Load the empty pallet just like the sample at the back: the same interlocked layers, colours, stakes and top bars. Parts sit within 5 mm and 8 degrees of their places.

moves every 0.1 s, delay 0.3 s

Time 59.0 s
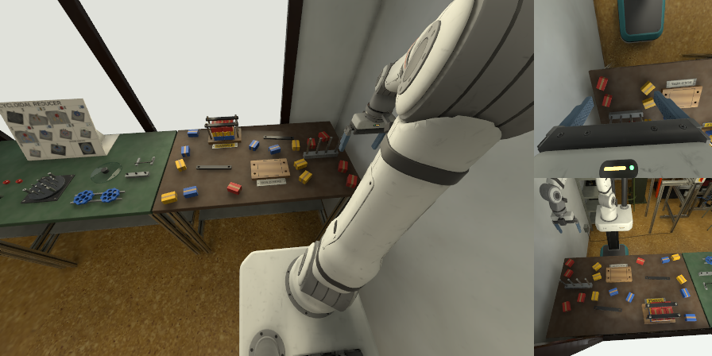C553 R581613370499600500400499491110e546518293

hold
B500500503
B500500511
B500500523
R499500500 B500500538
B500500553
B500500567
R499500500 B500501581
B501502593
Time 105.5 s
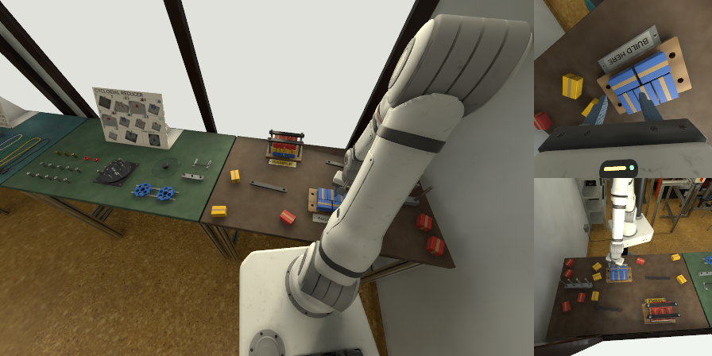C553 R584665349511599496421511561056e555526311

R546514501503531504500
R542516501502528504500
R531515501501521503500
R519512500500513502500
R508508500500506500500
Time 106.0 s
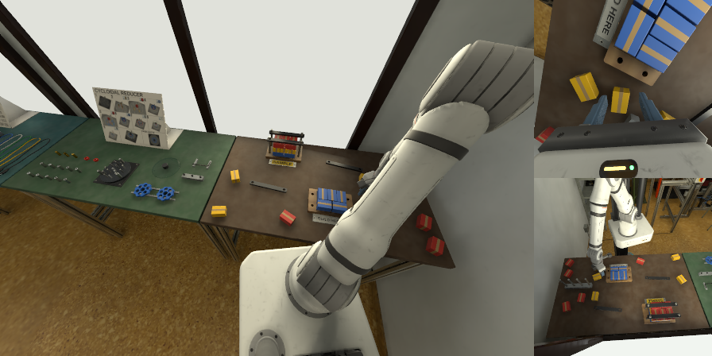C553 R609670350502600499467502594056e572532313

R503505500
hold
R500501500500500500500
hold
hold
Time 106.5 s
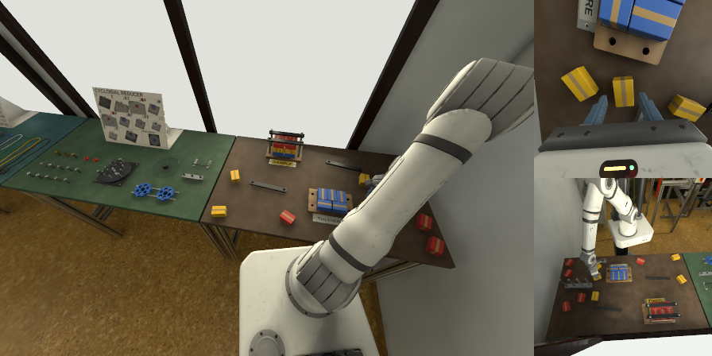C553 R616675350499600499483501599056e581538316

R500504501
R500510501
R500517501
R500519501500500500492
R500516500
R500510500
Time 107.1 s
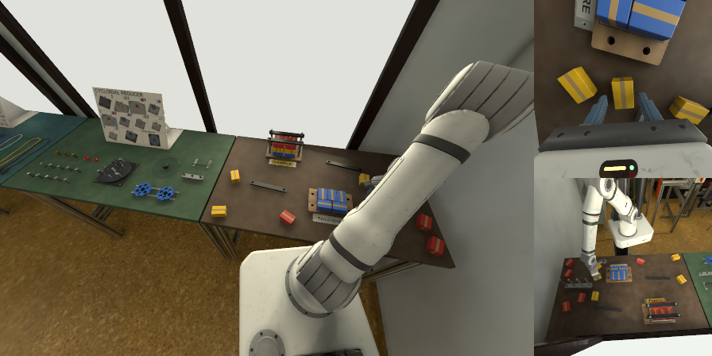C553 R616678351499600499483501599056e582539317

R500504500
hold
hold
R500500499500500500483
hold
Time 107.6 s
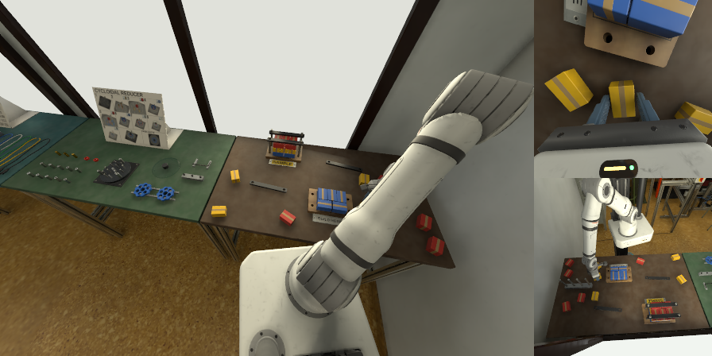C553 R616684351499600499483501599048e585544320

R500500500
hold
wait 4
R500490500
R498480500500498500490
R489471499500488500500
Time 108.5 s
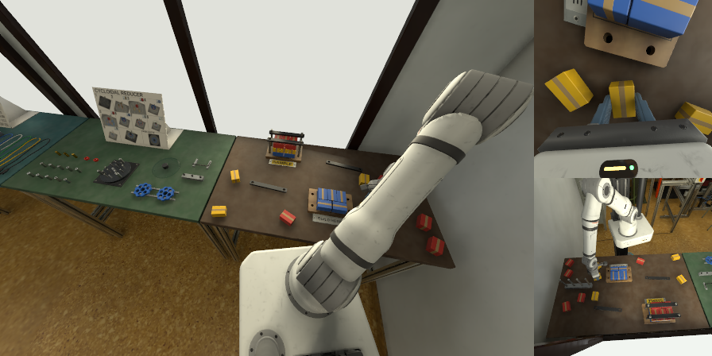C553 R616684351499600499483501599039e585544320

R478468498500477500500
R471472497500469500500
R468478497500466500500
R468484497500465501500
R468487498500466501500
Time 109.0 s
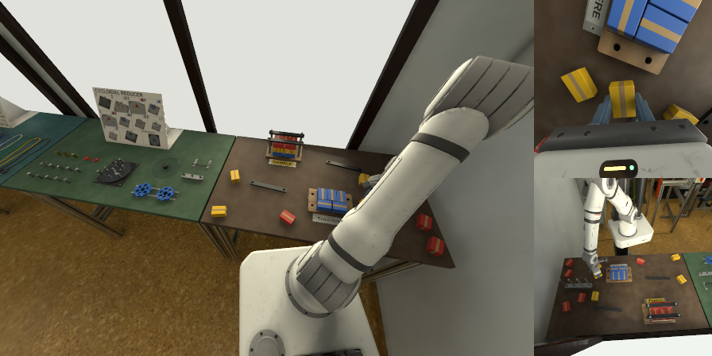C553 R612674350499600499468500595039e578536315

R468489497500466501500
R468491497500466500500
R470495497500468500500
R474499498500472500500
R482502499500480500500
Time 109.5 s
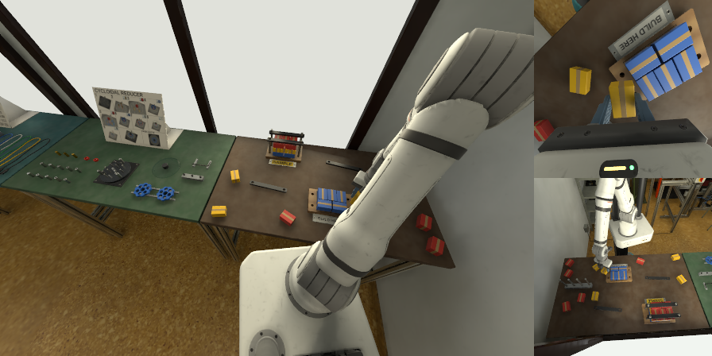C553 R595665349499600500419500559039e565528310

R489504499500488500500
R495504499500494501500
R498504500
hold
hold
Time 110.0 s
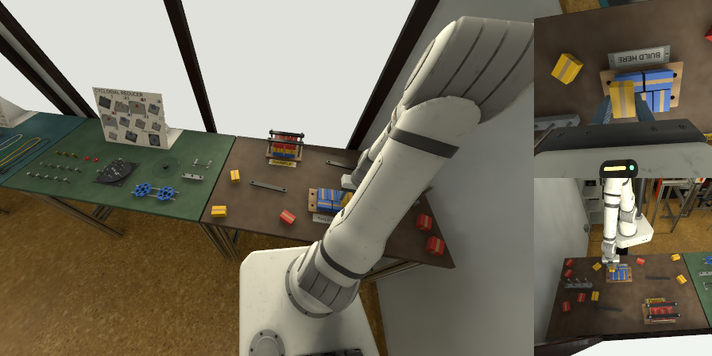C553 R584665348500600499402500520039e559526309

hold
R500505500
R499511500
R499514500
R499512500
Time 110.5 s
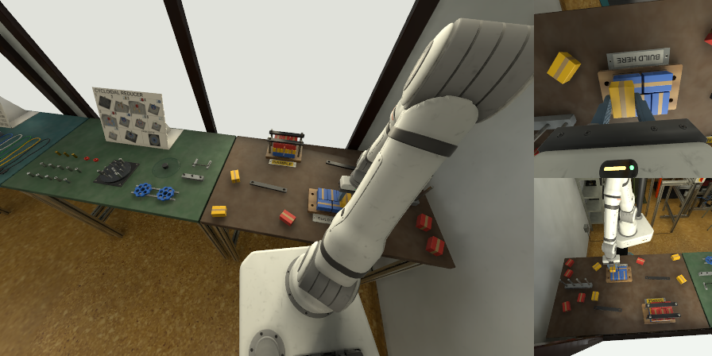C553 R583666348499600500402499518039e560526310

R500508499
R500505500500500499515
R500502500500500500508
hold
R500500500500500500500
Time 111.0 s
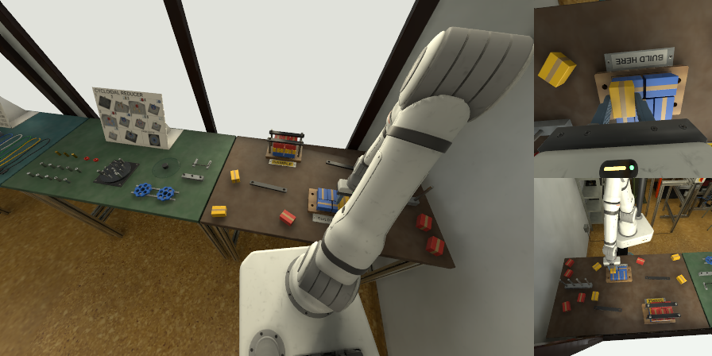C553 R583671348499600499402499518039e562529314

hold
R500500500
hold
hold
hold
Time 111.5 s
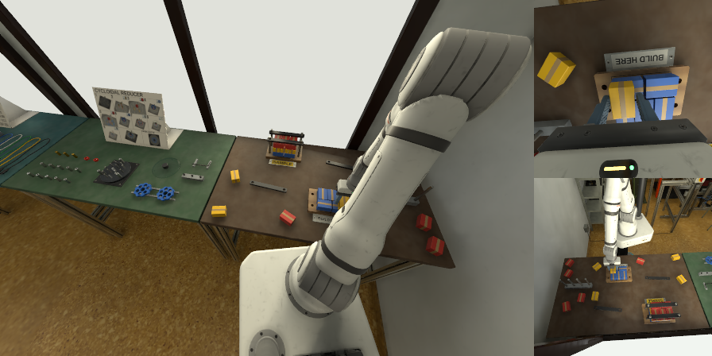C553 R583672348500600499402500518047e562529315

R500489500
R502477499500498500529
R513466491500491500500
R527466482500482500500
R541484474500472500500
R549507468500466500500
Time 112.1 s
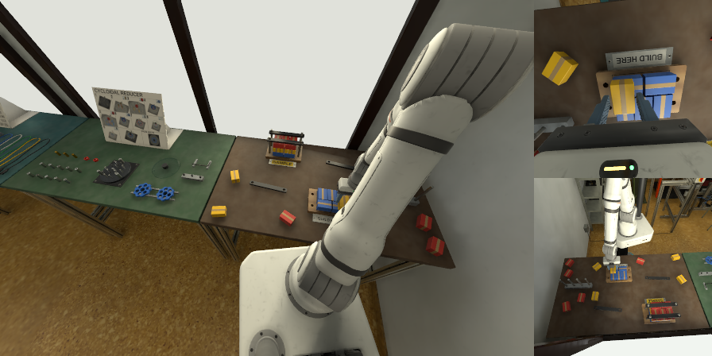C553 R583668348500600499401500517047e560527311

R551525467500465500500
R547533469499467500500
R534531477499475499500
R521525486500485499500
R510516493500493499500
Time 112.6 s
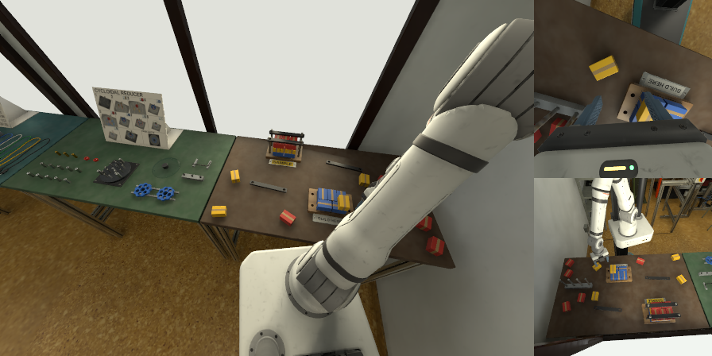C553 R603664335499600500405499470076e568526302

R504509497
hold
hold
hold
hold
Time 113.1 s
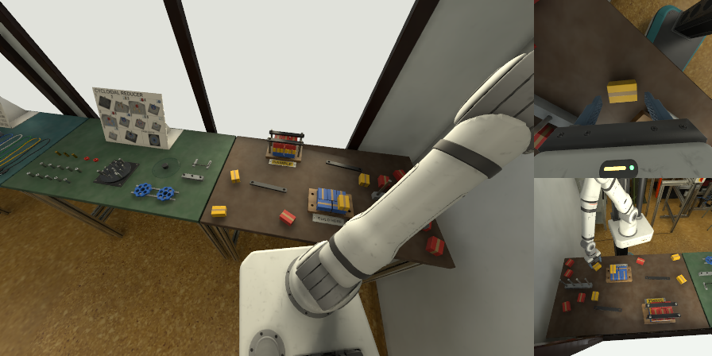C553 R614675328499600500416499446076e581533304

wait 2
R500505500500499500500
R500511500
R500517500
R500519500500500500492
R500515500
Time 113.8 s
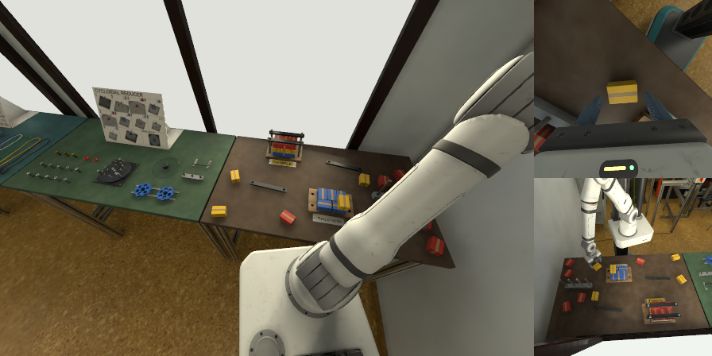C553 R614676328499600500416499446076e582533305

R500510500
hold
R500501500
hold
R500500500500500500483
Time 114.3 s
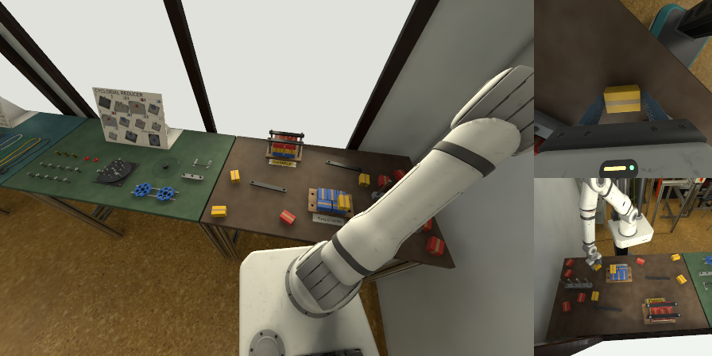C553 R614683328499600500416499446068e587538309

R500500500
hold
hold
hold
hold
hold
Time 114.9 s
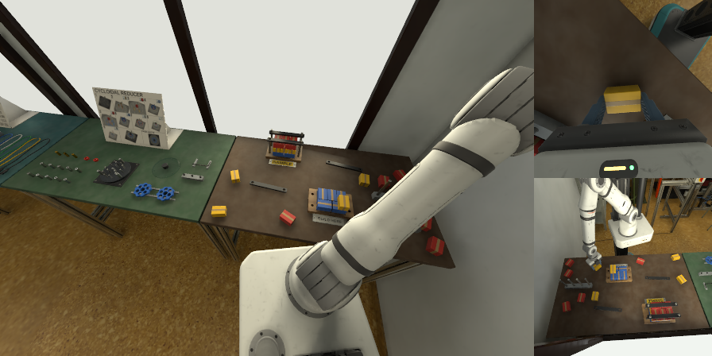C553 R614684328499600500416499446059e587538309

hold
R500489500
R498477501500498500500
R489460505500494500500
R479450511500488500500
R465451519500481500500
R454461524500474500500
R446475529500469501500
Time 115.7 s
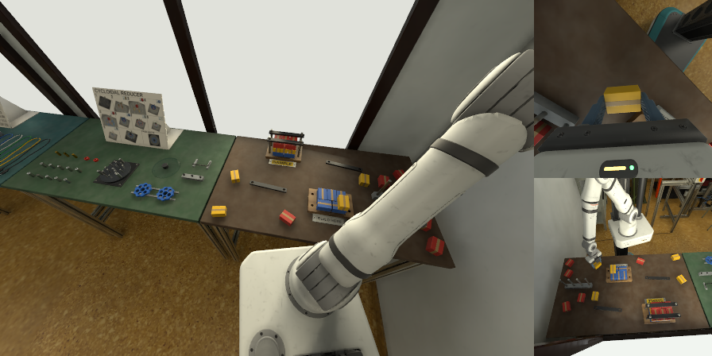C553 R611672330500600500419499441059e580533305

R442485531500467501500
R443496530500468501500
R448504527500471501500
R463510520500479501500
R479511512500488501500
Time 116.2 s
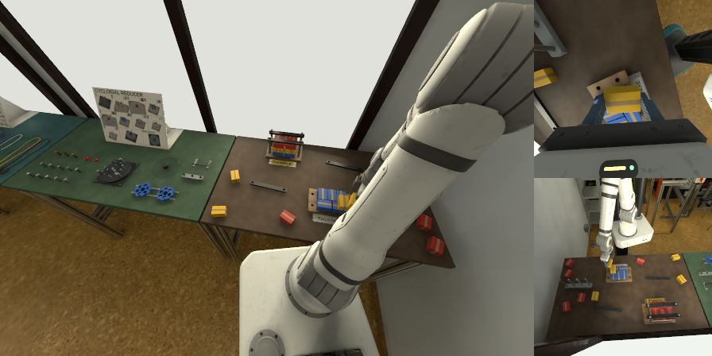C553 R586657343500600499457500410059e557522300

R491508505501495501500
R496505502
R499502500500499500500
R500501500
hold
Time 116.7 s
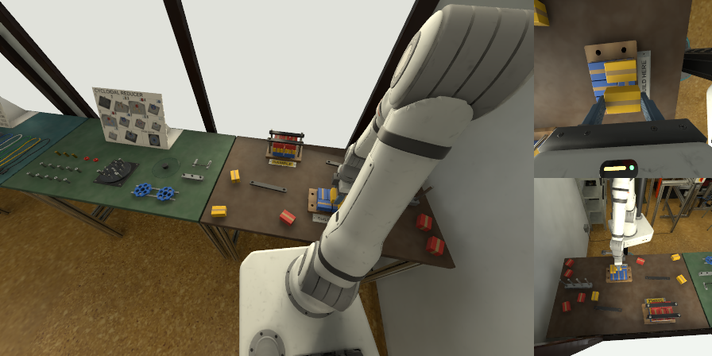C553 R572661350499600500482500402059e552523306

hold
R500504499
R501508498500499500500
R501515498
R501519499
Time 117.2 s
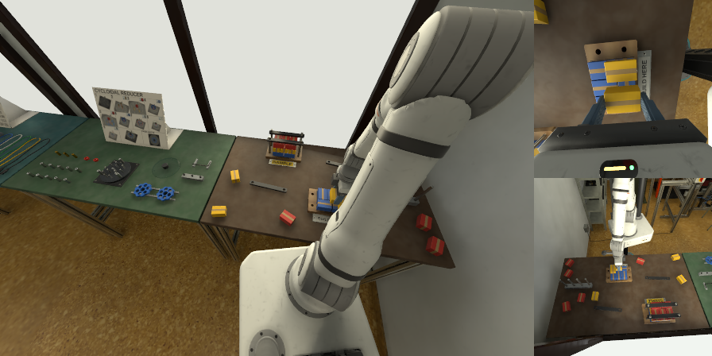C553 R572661350500600499482499402059e552523306

R501519500
R501514500
R501509500
R500505500500500500514
R500502500500500500508
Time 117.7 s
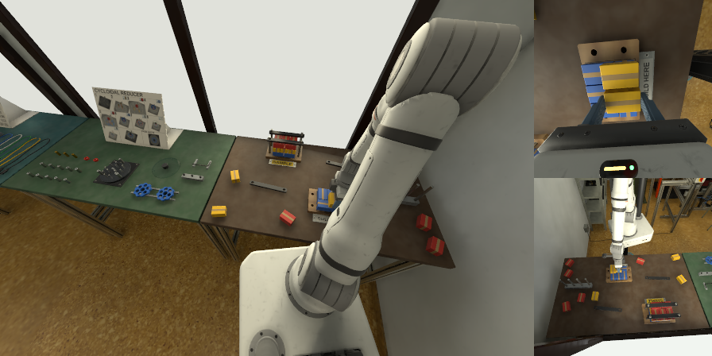C553 R573669349500600499483499401059e555527313

hold
hold
hold
hold
R499489500
